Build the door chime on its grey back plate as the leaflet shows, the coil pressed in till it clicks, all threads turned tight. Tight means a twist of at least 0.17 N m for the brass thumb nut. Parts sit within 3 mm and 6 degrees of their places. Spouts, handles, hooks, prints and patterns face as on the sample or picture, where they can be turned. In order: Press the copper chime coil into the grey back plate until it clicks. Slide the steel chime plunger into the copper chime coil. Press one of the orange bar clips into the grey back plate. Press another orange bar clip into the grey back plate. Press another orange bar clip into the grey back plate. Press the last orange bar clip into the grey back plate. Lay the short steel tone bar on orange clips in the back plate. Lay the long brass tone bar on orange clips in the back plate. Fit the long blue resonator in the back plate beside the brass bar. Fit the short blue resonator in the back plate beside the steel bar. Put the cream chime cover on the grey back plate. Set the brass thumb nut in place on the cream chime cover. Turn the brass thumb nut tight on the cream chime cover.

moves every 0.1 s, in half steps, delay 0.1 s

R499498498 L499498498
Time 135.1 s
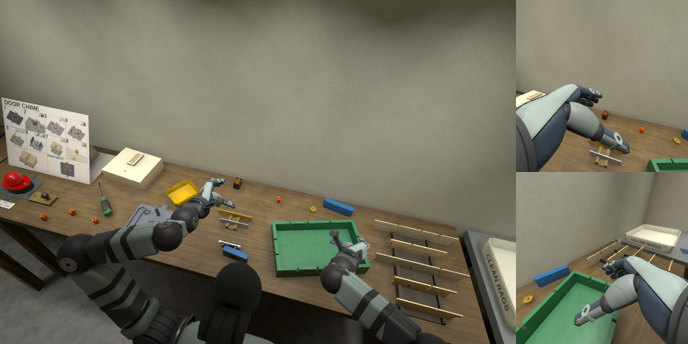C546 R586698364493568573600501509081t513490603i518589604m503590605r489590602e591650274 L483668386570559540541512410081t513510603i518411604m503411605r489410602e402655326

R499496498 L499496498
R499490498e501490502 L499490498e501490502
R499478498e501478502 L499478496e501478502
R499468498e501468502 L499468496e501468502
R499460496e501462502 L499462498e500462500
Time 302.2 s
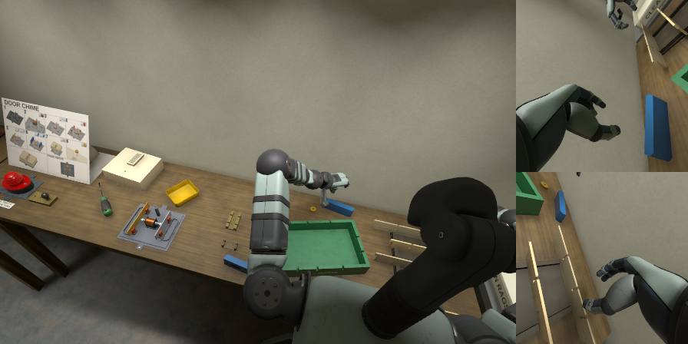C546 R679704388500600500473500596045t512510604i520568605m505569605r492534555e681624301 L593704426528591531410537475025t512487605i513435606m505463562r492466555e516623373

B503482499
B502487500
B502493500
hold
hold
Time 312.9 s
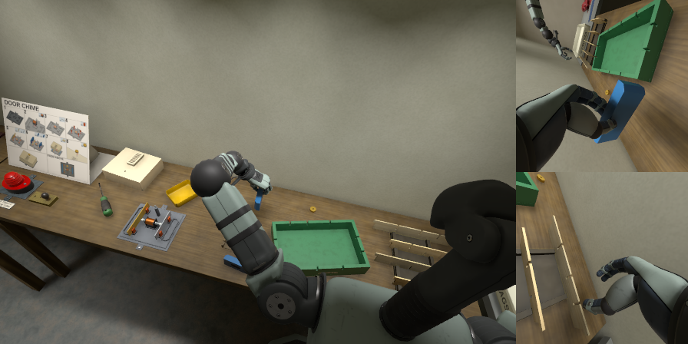C546 R686704387500600500473500596045t512510604i520568605m505569605r492534555e690624301 L513700416508595530403501525016t513476604i519448605m505448606r492464547e480614352

hold
B499504500
B496511500
B493520500
B490527500
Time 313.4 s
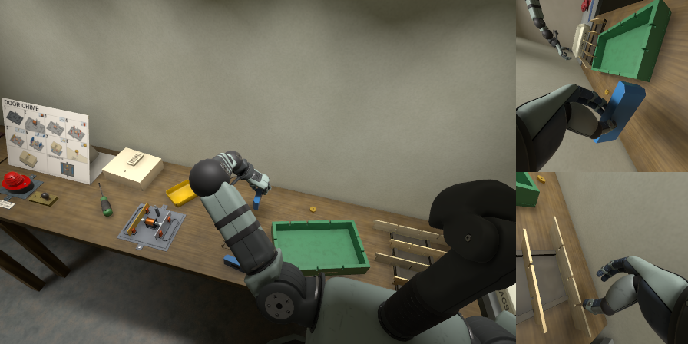C546 R684704387499600500473500596045t512510604i520568605m505569605r492534555e688624301 L511699416508595530403500525016t512477604i519448605m504448606r492464547e477614352

B488535500
B485542500
B483548500
B481553500
B479558500
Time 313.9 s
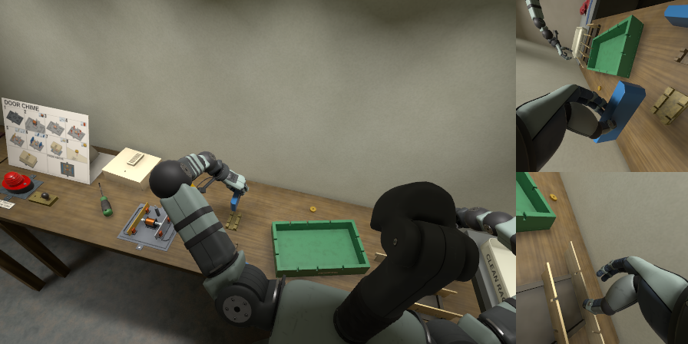C546 R660704385500600500473500596045t512510604i520568605m505569605r492534555e667624299 L488700414508595530403500525016t512477604i519448605m504448606r492464547e457614350

B478562500
B477565500
L496500499 B477566500
B476567500
B476568500
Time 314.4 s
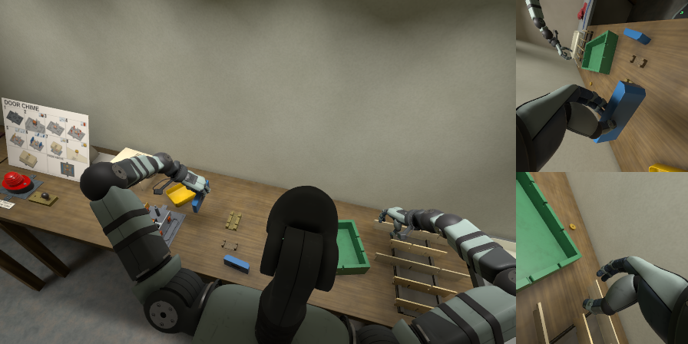C546 R624703382500600500473500596045t512510604i520568605m505569605r492534555e632624296 L452700411508595530403501525016t512477604i519448605m504448606r492464547e422614347

B476567500
B477564500
B478562500
B479558500
Lt502478492m500512494 B481553500
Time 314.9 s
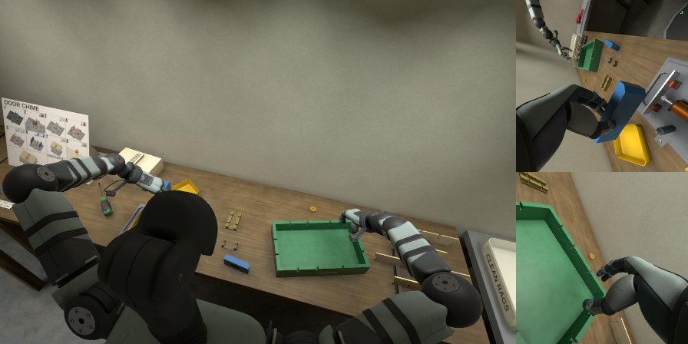C546 R587703379500600500473500596045t512510604i520568605m505569605r492534555e595624293 L415700407508595530403501525016t512477604i519448605m504448606r492464547e385614344

B483548500
B485542500
B487536500
B490528500
B493520500
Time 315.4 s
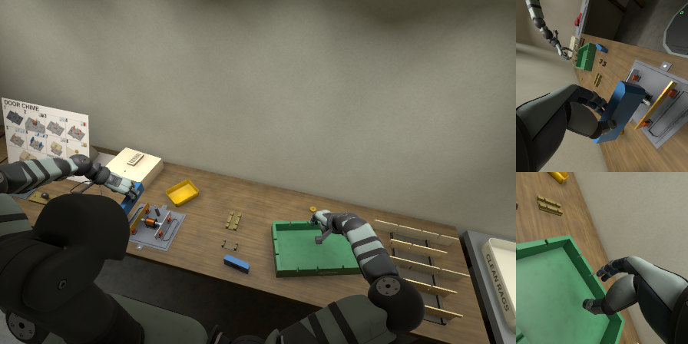C546 R563703377500600500473500596045t512510604i520568605m505569605r492534555e569624290 L390700405508595530403501525016t512477604i519448605m504448605r492464547e359614342

B496512500
B498505500
hold
hold
hold
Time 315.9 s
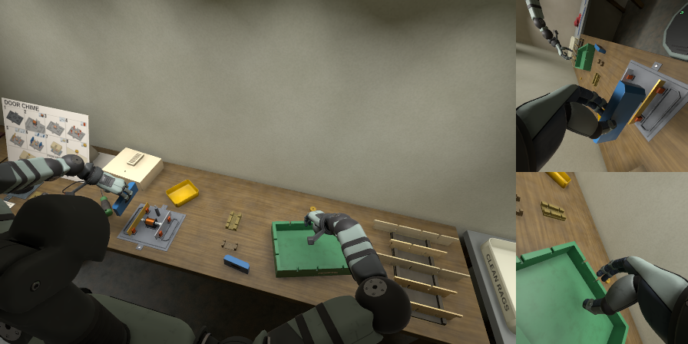C546 R559704376500600500473500596045t512510604i520568605m505569605r492534555e563624290 L386700405508595529403501525016t512477604i519448605m504448605r492464547e353614341

L497498497
hold
hold
hold
hold
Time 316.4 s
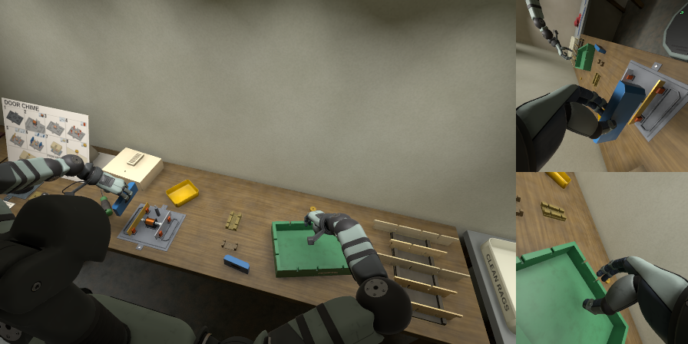C546 R559703376500600500473500596045t512510604i520568605m505569605r492534555e563624290 L386700405508595530403501525016t512477604i519448605m504448605r492464547e353614341

L499516496500502500500
L495534497502504499500
L493532498502504499500
L494520500502504499500
L496522499502504499500
